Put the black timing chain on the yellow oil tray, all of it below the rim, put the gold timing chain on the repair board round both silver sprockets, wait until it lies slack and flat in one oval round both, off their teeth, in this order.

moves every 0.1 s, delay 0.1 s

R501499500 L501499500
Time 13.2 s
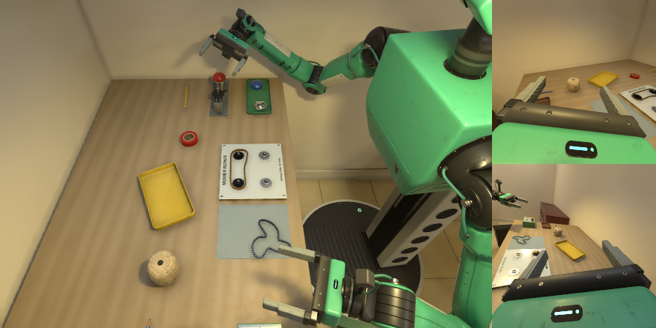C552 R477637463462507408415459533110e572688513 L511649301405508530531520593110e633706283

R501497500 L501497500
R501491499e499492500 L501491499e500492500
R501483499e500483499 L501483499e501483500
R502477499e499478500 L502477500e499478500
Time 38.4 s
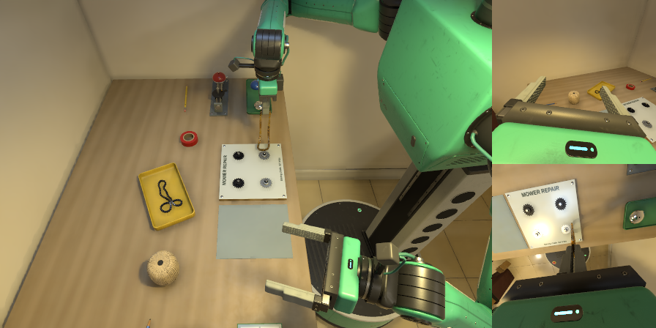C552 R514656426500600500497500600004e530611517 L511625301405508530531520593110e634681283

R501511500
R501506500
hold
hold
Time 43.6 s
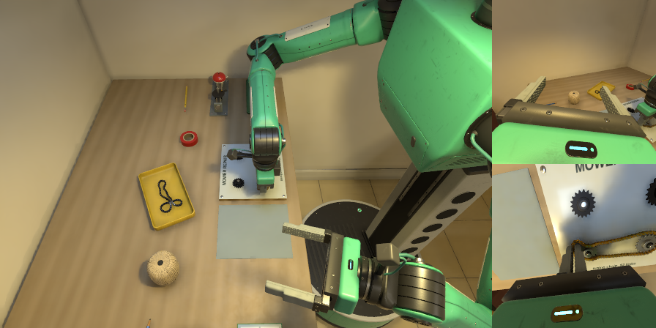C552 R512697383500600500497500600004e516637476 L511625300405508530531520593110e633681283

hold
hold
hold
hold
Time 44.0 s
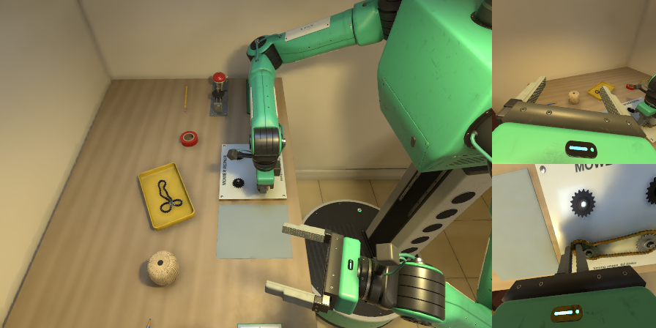C552 R512697383501600500498500600009e516637476 L511625300405508530531520593110e633681283

hold
hold
hold
hold
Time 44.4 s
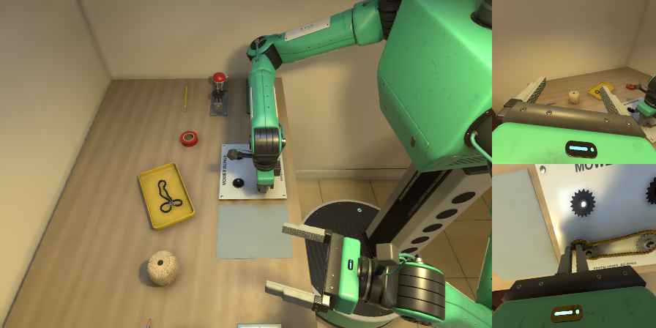C552 R512697383501600500498500600009e516637476 L511625300405508530531520593110e633681283

R498499502
R495499503500499501500
R494499503
R495499503
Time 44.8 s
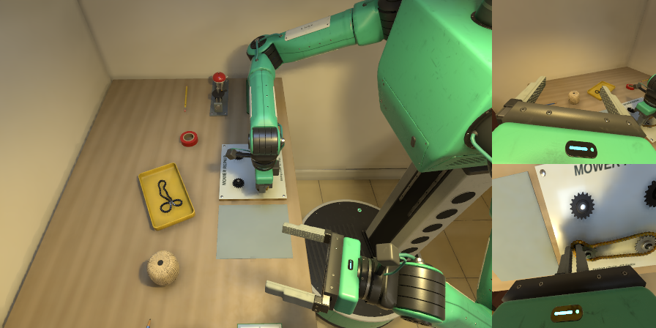C552 R511697383500600500497500600009e516637476 L511625300405508530531520593110e633681283

hold
hold
hold
hold
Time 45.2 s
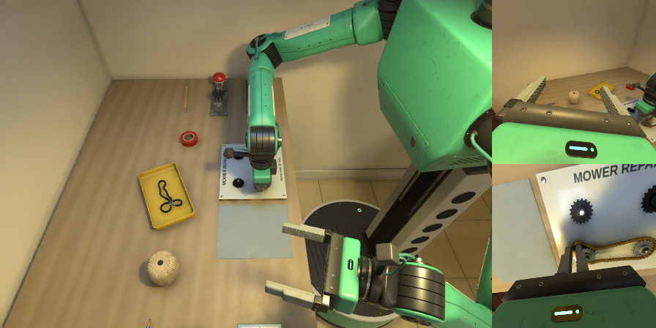C552 R510696384500600500497500600009e516636477 L511625300405508530531520593110e633681283

R506499499
R511499498
R515500499
R516500500
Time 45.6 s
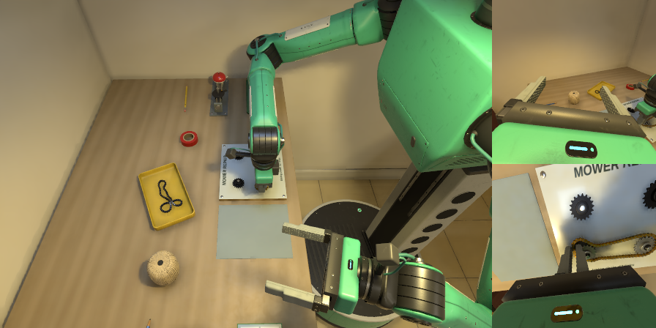C552 R512696384500600500497500600009e516637476 L511625300405508530531520593110e633681283

R515499501
R513499501
R508499501
hold
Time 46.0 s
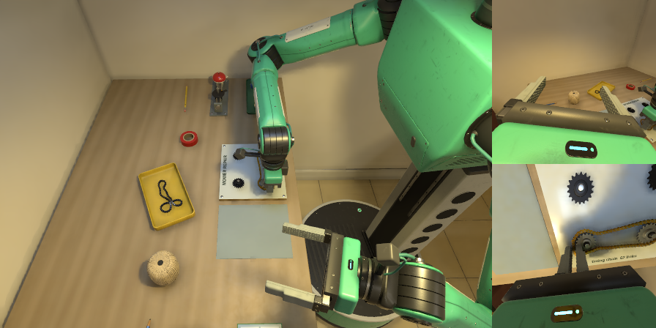C552 R518696384500600500497500600009e517638476 L511625300405508530531520593110e633681283

R501493500
R500486501
R498477502
R497472503
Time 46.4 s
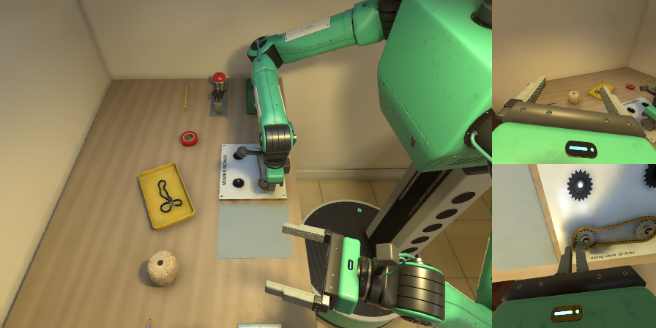C552 R519694384500600500497500600009e516637476 L511625300405508530531520593110e633681283

R497475503
R498483503
R499491502
hold
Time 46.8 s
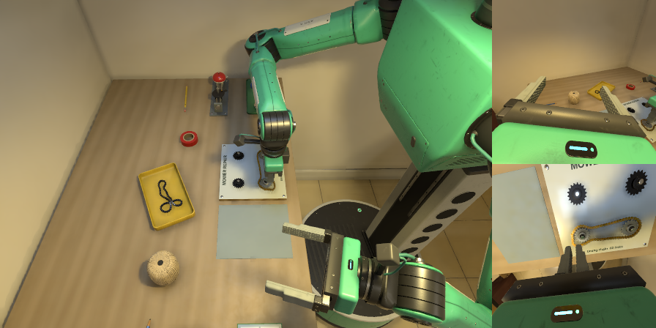C552 R517684385500600500497500600009e514633477 L511625300405508530531520593110e633681283

hold
R500495500499500502509
R500490500497500505528
R499483499494500508500
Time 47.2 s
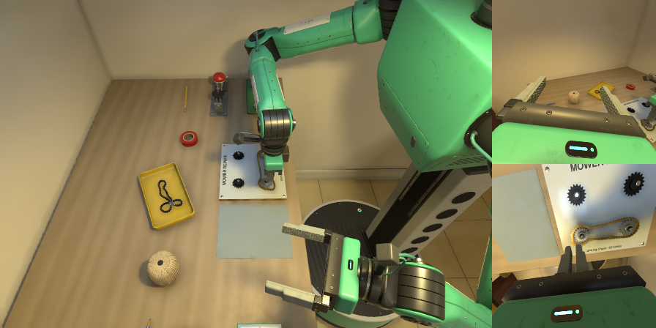C552 R517682384499600499497501600010e514632477 L511625300405508530531520593110e633681283

R498477499492500510528
R497473499491500512500
R497472498490500513525
R498471497489500514500e501490512
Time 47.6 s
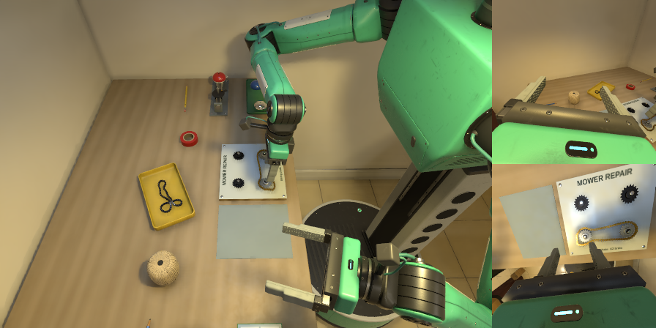C552 R516673384484598488496511599060e514629482 L511625300405508530531520593110e634681283

R498470498490500514521
R498471499491500513500
R498475499491500511508
R498481499493500508500
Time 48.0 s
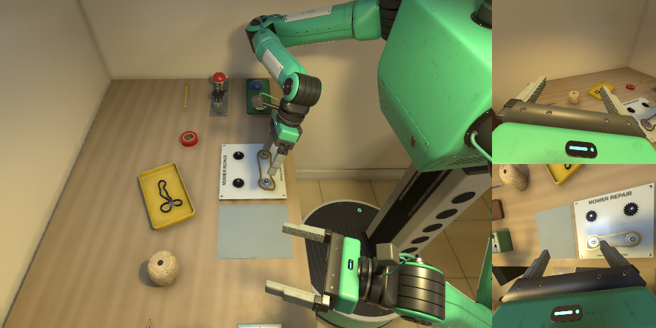C552 R514660383464590473492525596102e514625487 L511625300405508530531520593110e633681283

R499487499496500506500
R500493499
hold
hold
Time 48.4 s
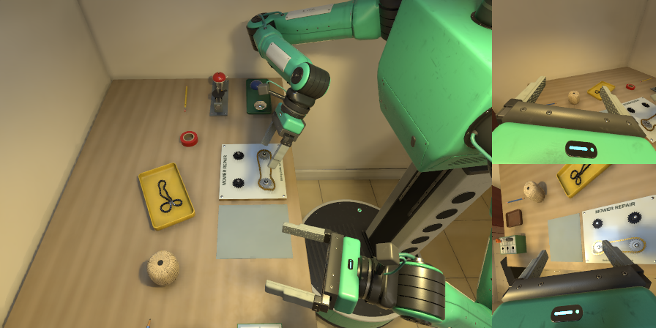C552 R514654382457584467489531594110e515625488 L511625300405508530531520593110e633681283

hold
hold
hold
R501500502
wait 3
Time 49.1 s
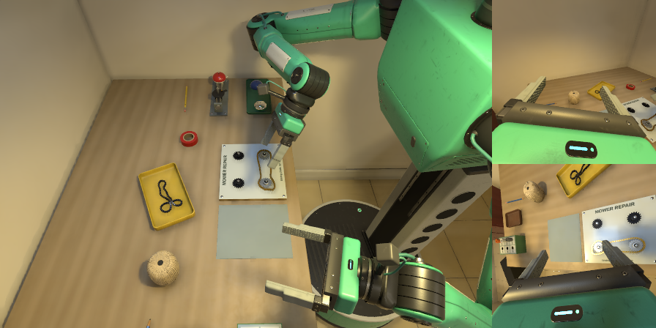C552 R514654382457584467489531594110e515625489 L511625300405508530531520593110e633681283

hold
hold
hold
hold
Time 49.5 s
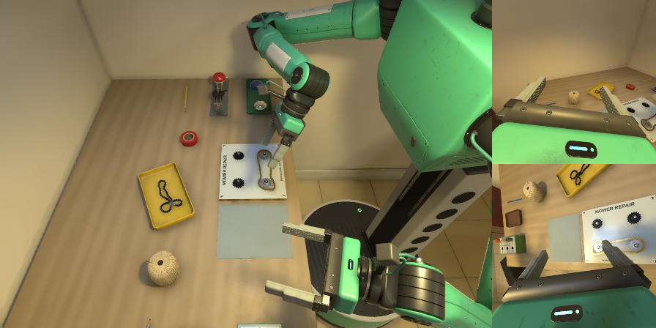C552 R514654382457584467489531594110e515625489 L511625300405508530531520593110e633681283

hold
hold
hold
hold
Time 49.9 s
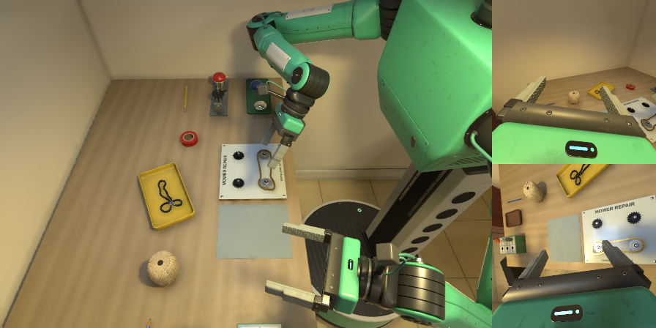C552 R514654382457584467489531594110e515625489 L511625300405508530531520593110e633681283

hold
hold
hold
hold
